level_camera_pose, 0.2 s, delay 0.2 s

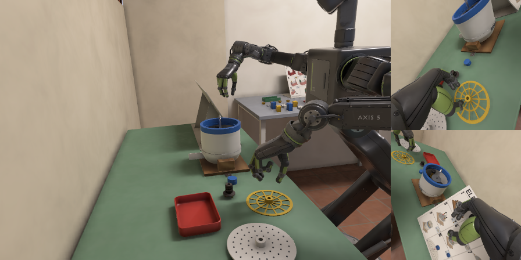R 140 225 1211, -1 100 0, -75 -1 -66, 32, tips 15 23 124, 24 70 126, 6 71 125, -10 41 66, -21 39 59. L 185 373 673, -2 100 0, 88 2 -47, 34, tips 15 -22 124, 24 -71 125, 6 -71 125, -10 -40 66, -21 -40 59. Base. Camera 457, -2 31 95, 100 7 0
R535556553499600500425499434032t500500500i500500500m500500500r500500500l500500500 L546593418498600500588502453034t500500500i500500500m500500500r500500500l500500500 B500500500

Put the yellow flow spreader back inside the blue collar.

L546594418499600500588502453035
